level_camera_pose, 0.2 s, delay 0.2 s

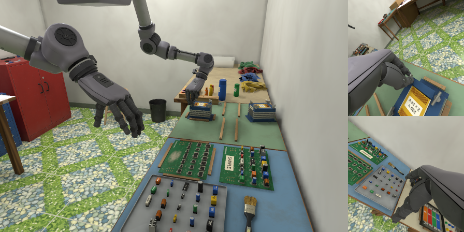R -146 247 516, 0 100 0, 96 0 -27, 96, tips 15 -12 123, 26 105 124, 5 106 125, -16 106 122, -40 102 103. L 87 437 1191, -1 100 0, 73 0 68, 0, tips 21 -37 124, 21 -57 127, 5 -46 120, -12 -43 56, -28 -40 51. Base. Camera 1316, -1 40 92, 100 2 0
R464562379500600500596500473096t500500500i500500500m500500500r500500500l500500500 L522609548499600500573500568000t500500500i500500500m500500500r500500500l500500500 B500500500

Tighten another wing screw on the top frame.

L525606550500600500518500598022t494508500i501490499m500482504r500502507l501502507
